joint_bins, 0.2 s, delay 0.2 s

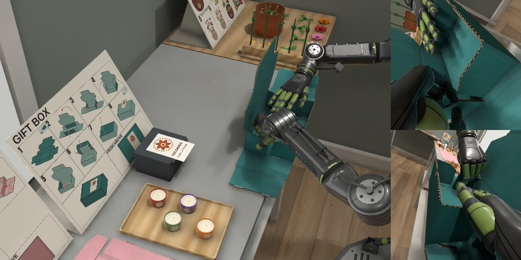R joints 39 30 -42 64 107 -65 -70, 508 -110 9, -9 44 -89, 30 86 40, 28, tips 54 104 74, 26 141 101, 5 153 102, -17 142 101, -40 123 85. L joints 51 33 -60 81 76 -49 -65, 571 98 38, 44 0 -90, -1 100 -1, 0, tips 18 -35 106, 20 -50 107, 7 -45 62, -10 -43 56, -22 -42 51. Torso joints 456. Base. Camera 364 1099 948, 29 -70 -65, -92 -39 1

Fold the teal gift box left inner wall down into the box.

128 128 128 128 128 128 128 75 127 128 128 128 128 128 128 128 128 128 128 128 128 128 128 128 128 128 128 128 128 128 22 128 128 127 127 123 129 128 128 132 128 129 131 128 129 130 128 128 128 128
